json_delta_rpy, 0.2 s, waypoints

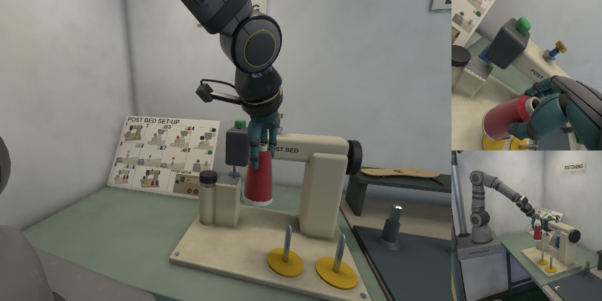R 417 -161 243, 0 0 -100, 98 -20 0, 37, tips 13 14 105, 20 64 106, 6 63 105. Base. Camera 33 -222 367, 91 32 -27, 34 -94 2

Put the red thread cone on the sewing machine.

{"arm": {"position": {"x": 4.8, "y": -57.7, "z": -24.1}, "rotation": {"roll": -0.5, "pitch": -0.1, "yaw": -8.0}, "grip": 0.27, "thumb": {"thumb_x": 1.3, "thumb_y": 21.3, "thumb_z": -4.8}, "index": {"index_x": -0.8, "index_y": -11.2, "index_z": -2.0}, "middle": {"middle_x": -0.2, "middle_y": -10.0, "middle_z": -3.0}}, "base": {"forward": -0.1, "left": 0.1, "turn_left": 0.0}}
